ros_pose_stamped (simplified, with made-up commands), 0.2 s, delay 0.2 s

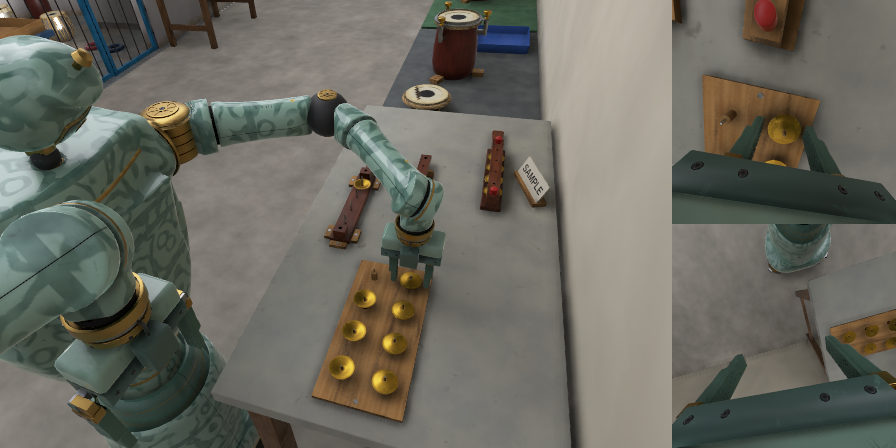R 410 -182 272, 0 0 -100, 0 100 0, 110. L 586 253 32, -1 1 -100, 100 6 -1, 55. Base. Camera 706 -316 713, -32 66 -68, 92 37 -7
right_pose: {position: {x: 0.4104, y: -0.1822, z: 0.2721}, orientation: {x: 0.000, y: -1.000, z: 0.000, w: 0.001}}
right_gripper: {position: 0.1100}
left_pose: {position: {x: 0.5859, y: 0.2531, z: 0.0320}, orientation: {x: -0.685, y: -0.729, z: -0.001, w: 0.005}}
left_gripper: {position: 0.0548}
base: {forward: 0.0000, left: 0.0000, turn_left: 0.000}

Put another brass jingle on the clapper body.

right_pose: {position: {x: 0.4104, y: -0.1822, z: 0.2721}, orientation: {x: 0.000, y: -1.000, z: 0.000, w: 0.000}}
left_pose: {position: {x: 0.5852, y: 0.2525, z: 0.0324}, orientation: {x: -0.685, y: -0.729, z: -0.002, w: 0.004}}
left_gripper: {position: 0.0358}
base: {forward: 0.0000, left: 0.0001, turn_left: 0.000}
